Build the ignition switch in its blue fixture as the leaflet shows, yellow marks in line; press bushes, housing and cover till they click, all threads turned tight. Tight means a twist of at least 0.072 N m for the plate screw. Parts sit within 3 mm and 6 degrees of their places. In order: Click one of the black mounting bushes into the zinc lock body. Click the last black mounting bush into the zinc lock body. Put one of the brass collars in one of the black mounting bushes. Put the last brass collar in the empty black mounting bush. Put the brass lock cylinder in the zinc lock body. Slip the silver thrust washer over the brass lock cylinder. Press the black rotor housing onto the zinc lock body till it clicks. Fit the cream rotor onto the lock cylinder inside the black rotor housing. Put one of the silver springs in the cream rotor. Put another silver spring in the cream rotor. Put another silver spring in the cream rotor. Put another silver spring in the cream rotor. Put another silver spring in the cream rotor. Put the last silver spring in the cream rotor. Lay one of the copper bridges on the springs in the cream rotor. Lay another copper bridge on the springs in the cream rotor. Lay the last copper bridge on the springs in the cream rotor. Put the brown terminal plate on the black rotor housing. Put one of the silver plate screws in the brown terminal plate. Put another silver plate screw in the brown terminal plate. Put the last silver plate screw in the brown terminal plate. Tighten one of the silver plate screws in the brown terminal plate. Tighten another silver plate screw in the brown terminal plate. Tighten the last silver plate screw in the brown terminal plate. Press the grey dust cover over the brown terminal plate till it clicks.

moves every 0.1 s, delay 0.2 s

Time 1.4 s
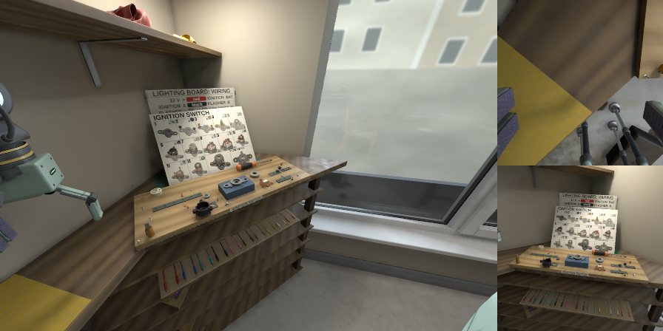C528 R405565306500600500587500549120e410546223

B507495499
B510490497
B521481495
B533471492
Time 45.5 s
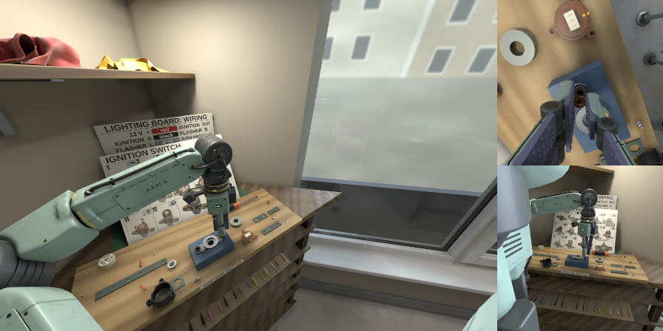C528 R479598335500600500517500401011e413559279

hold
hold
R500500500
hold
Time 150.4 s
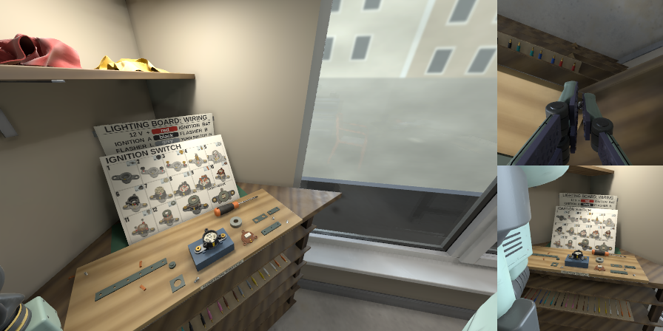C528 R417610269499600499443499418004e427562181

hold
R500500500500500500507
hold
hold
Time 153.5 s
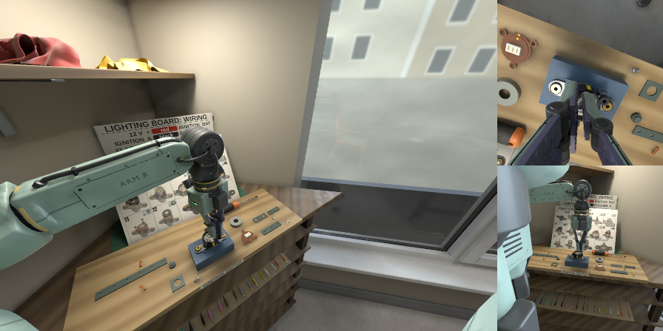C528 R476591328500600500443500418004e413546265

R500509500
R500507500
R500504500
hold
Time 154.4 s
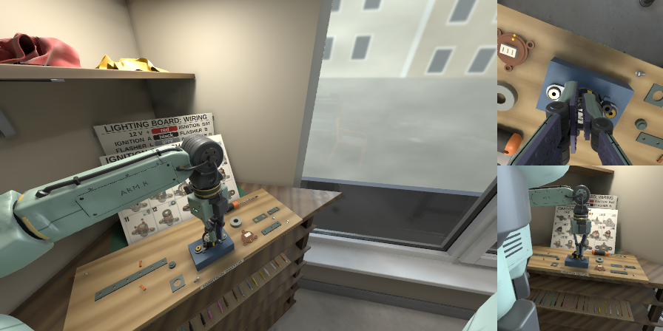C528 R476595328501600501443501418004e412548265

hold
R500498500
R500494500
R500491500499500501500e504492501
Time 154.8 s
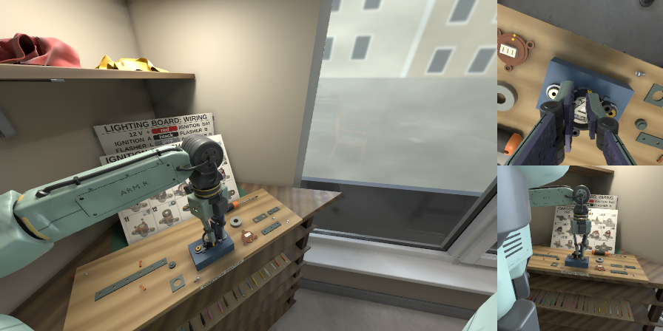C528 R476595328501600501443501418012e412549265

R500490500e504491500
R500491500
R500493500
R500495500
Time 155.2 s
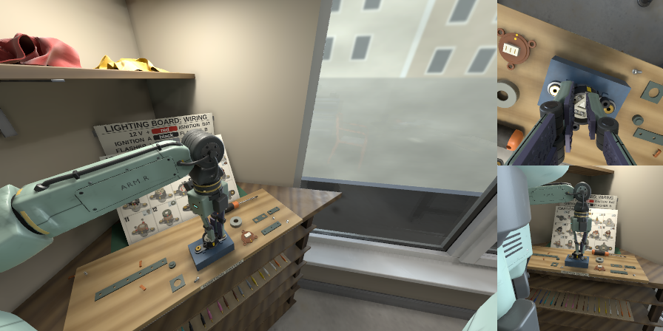C528 R476592328500600500443500418012e413546265

R500497500
hold
hold
R487497497500500500503
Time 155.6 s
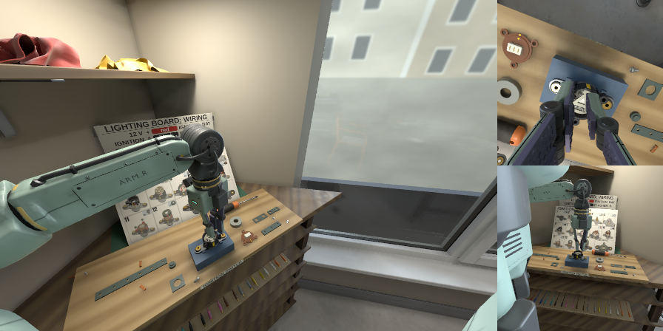C528 R476590328500600500443500418012e413545265

R472495494500500500503e491507480
R452496490e486514467
R441499488e485517460
R432500486e485522457
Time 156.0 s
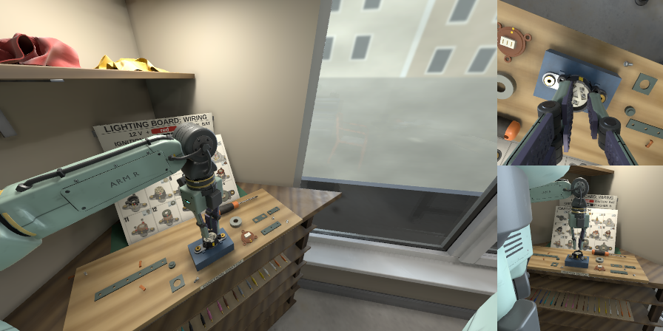C528 R470589327500600500443500418015e411547262

R432500485e492511456
R433501485e498502456
R432503485e500502461
R432511486e502501464
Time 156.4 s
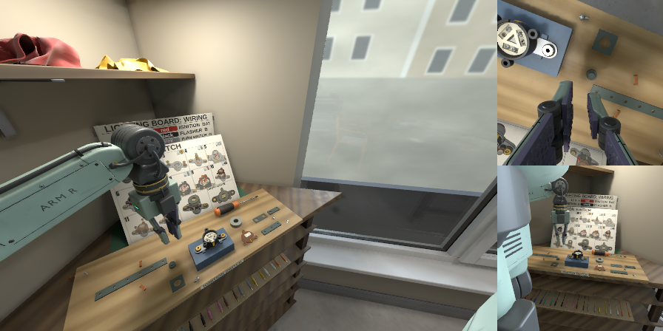C528 R445588322501600500443501418015e406554244

R431521486e501506468
R432530485e498517475
R435535486e497521480
R447531489e501507484
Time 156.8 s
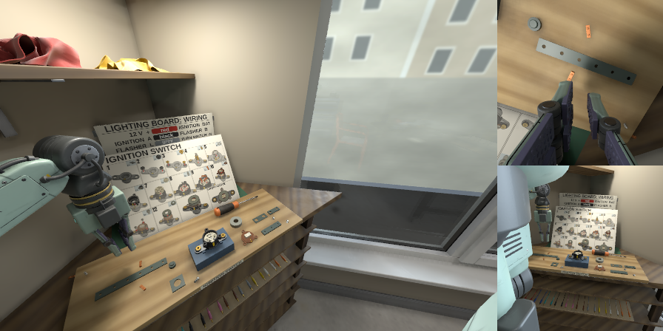C528 R417593316501600500443500418015e406555229

R463521492e503497489
R480511496
R492505499
hold
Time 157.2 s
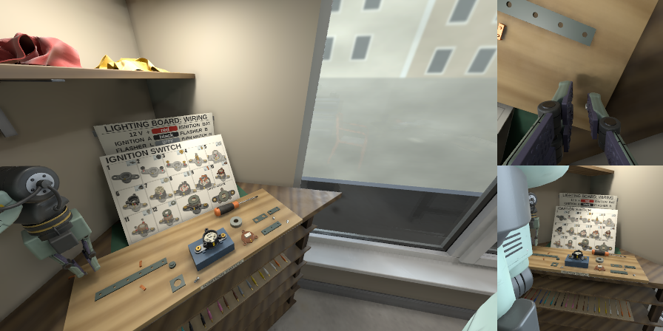C528 R395604311501600500443500418015e406560223

hold
hold
hold
R499501502
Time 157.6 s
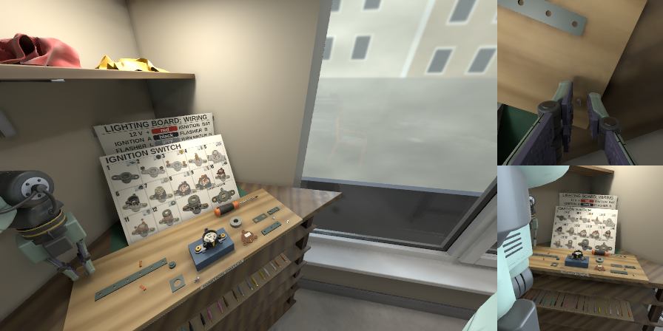C528 R393606310500600500443500418015e406560222

R498502503499500500500
R498505502
R499507501
R500508501
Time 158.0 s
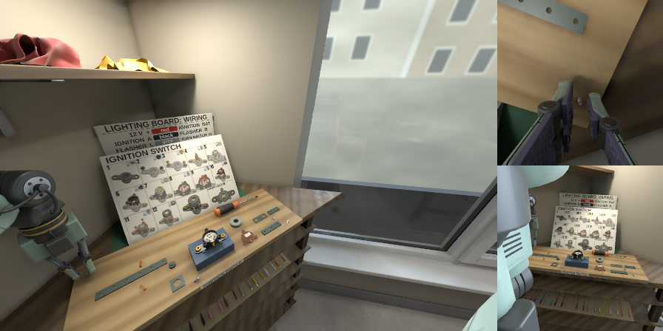C528 R393606311500600499443499418015e406560223

R500507501
R500505501
R500503500
R500502500
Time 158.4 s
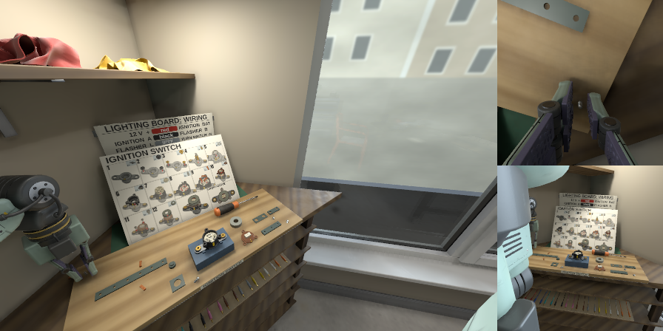C528 R392609311500600499443499418015e405562224

hold
hold
R500500500500500500485
hold
hold
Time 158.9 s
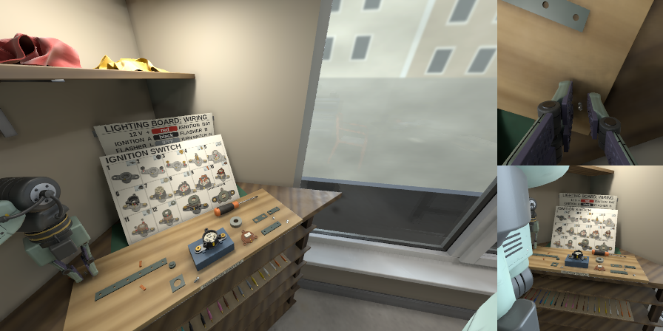C528 R392610311500600499443499418015e405562224

hold
hold
hold
hold
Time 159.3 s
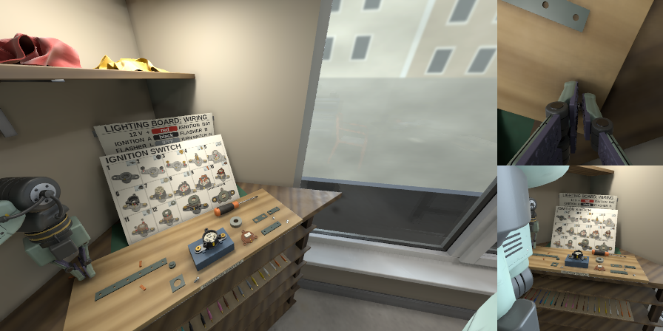C528 R392610311500600499443499418004e405562224

hold
R500500500500500500507
hold
hold
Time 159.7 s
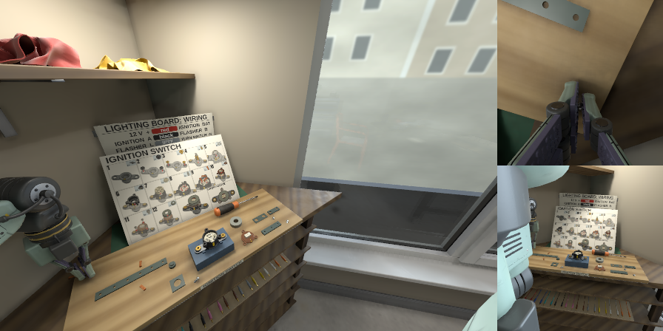C528 R392610311500600499443499418003e405562224

hold
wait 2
R501489500
R504477501e503487503
R517466504e505479505
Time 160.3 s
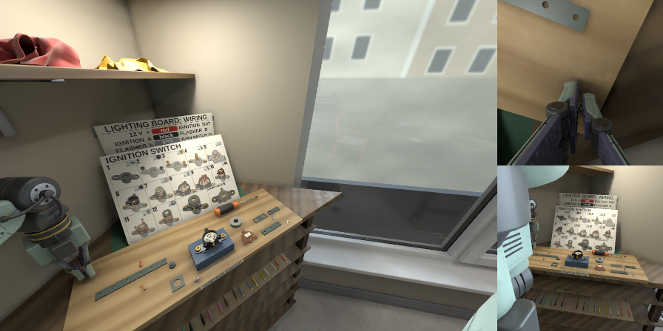C528 R392610311500600499443499418004e405562224

R533462508e506476508
R550465512e506477511
R561472514e506478515
R565485515e505481517
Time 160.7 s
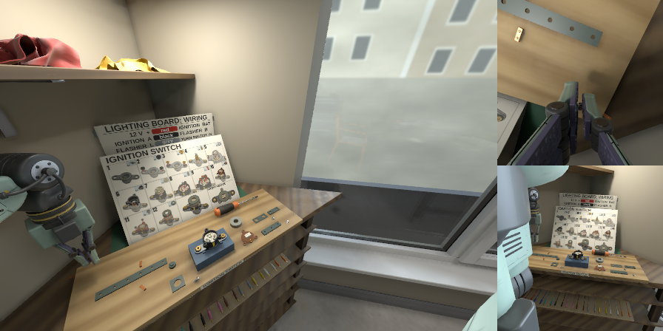C528 R402596314500600499443499418004e407555225

R568494516e504484521
R566500515e503488524
R568501515e498500532
R567501515
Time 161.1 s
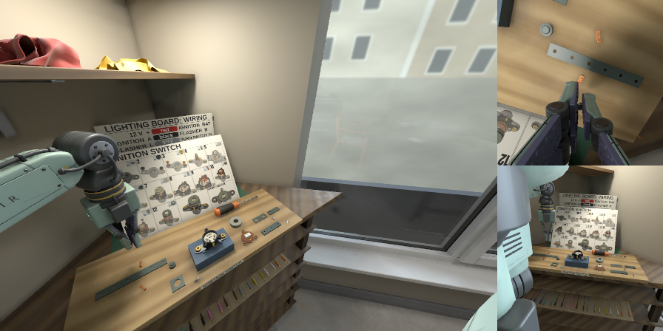C528 R428590320499600499443499418004e409547232

R566501515501500499500e501503544
R566500516e504501548
R563501515e506505552
R552501512e507507547
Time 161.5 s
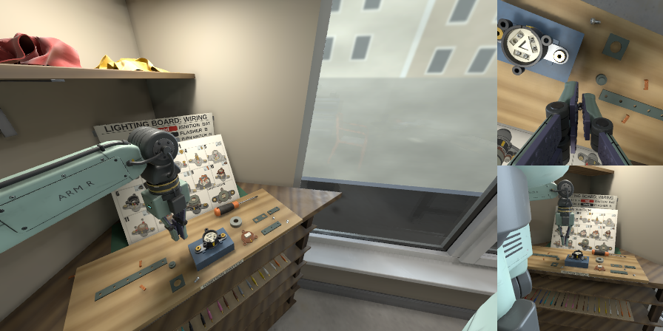C528 R455590326499600500443499418004e410545248

R539502509
R520501505
R507501502
hold
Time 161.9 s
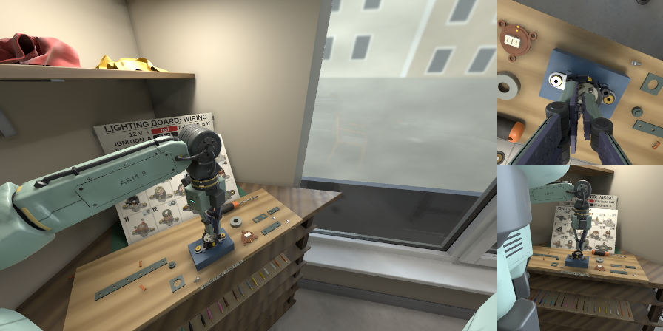C528 R475591330499600500443500418004e413547266

hold
hold
R500503499501500500500
R501507499502500500500
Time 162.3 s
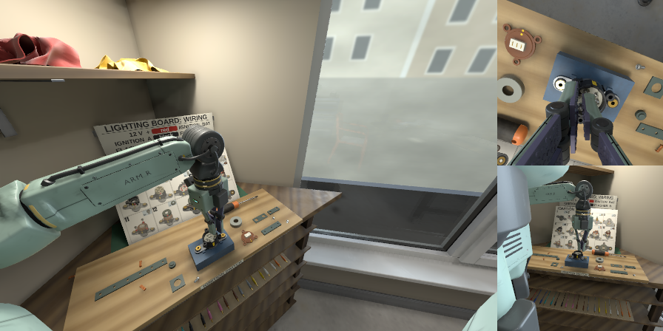C528 R475591331500600500443500418004e413547267

R501509500
R500509500
R500507500
R500504500
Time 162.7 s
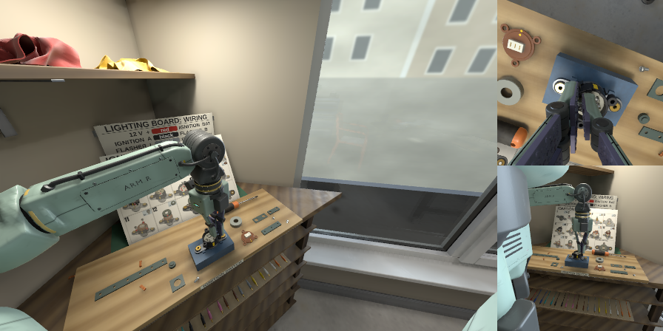C528 R476594331500600502443501418004e412548267

hold
hold
hold
R499500500500500500510
R500500500500500500506
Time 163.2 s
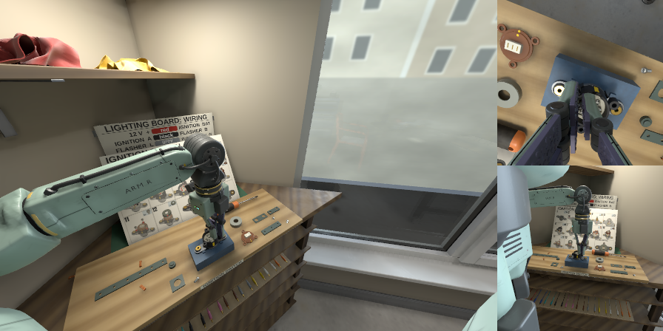C528 R476595330500600502443501418004e412549267

R500500500
hold
R500498500
R500494500499500500500
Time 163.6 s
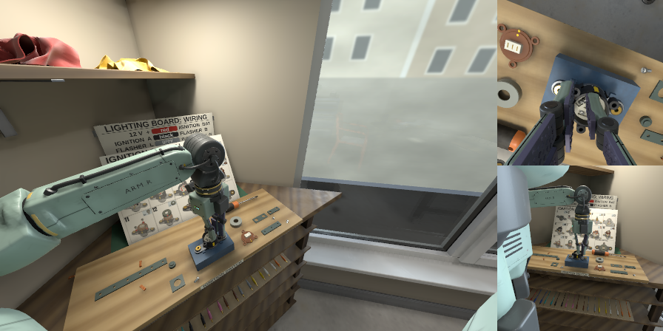C528 R476595330500600502443501418012e412549267

R500491500498500500500
R500489500e503493500
R500490500e503493499
R500492500
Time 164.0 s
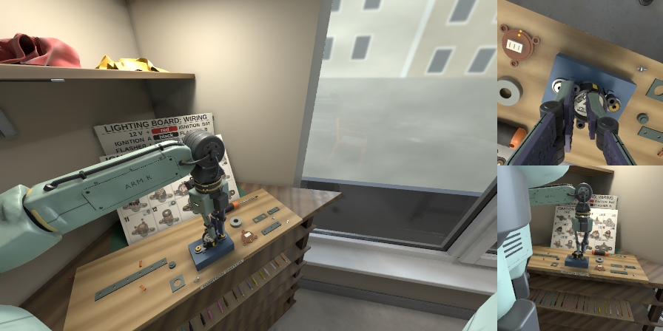C528 R476593330500600500443500418012e412548268

R500496500
R500498500
hold
hold
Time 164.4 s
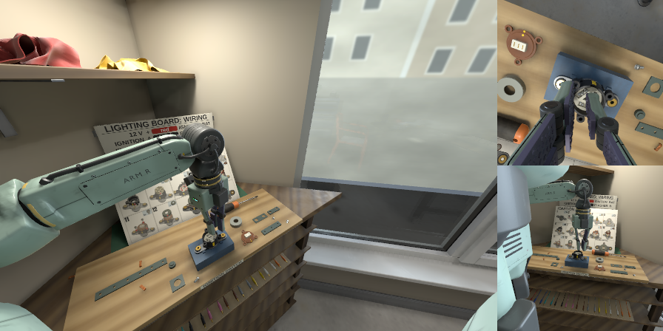C528 R476590331500600500443500418012e413546267

hold
R495501499500494500528
R489502499500487500500
R480504498500478500500
R473506498500470500500e492507483
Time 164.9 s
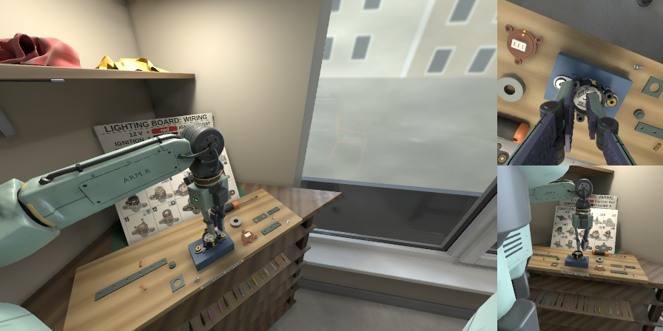C528 R475590330500600500445500417013e413546267

R470507498500467500500e491509481
R471507498500467500500e494503480
R477505498500474500500e498497482
R485503499500482500500e500495487
